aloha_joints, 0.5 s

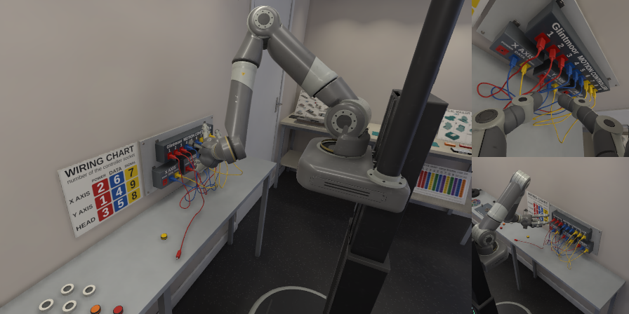R joints 8 48 37 136 88 -99 45, 574 32 1098, 74 -49 -46, 2 -67 74, 21, tips 0 -23 176, 30 124 157, 0 21 178, -30 125 157. Torso joints 952. Base. Camera 68 831 1523, 36 -84 -41, -91 -42 6
[0.134, 0.832, 0.643, 2.366, 1.530, -1.730, 0.790, 0.14, 0.000, -0.023, 0.176, 0.030, 0.124, 0.157, 0.000, 0.021, 0.178, -0.030, 0.125, 0.157, 0.952, 0.000, 0.000, 0.000]

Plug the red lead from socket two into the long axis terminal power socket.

[0.347, 0.749, 0.947, 2.384, 1.596, -1.289, 0.295, 0.14, 0.000, -0.024, 0.176, 0.030, 0.125, 0.157, 0.000, 0.021, 0.178, -0.030, 0.125, 0.157, 0.952, 0.000, 0.000, 0.000]
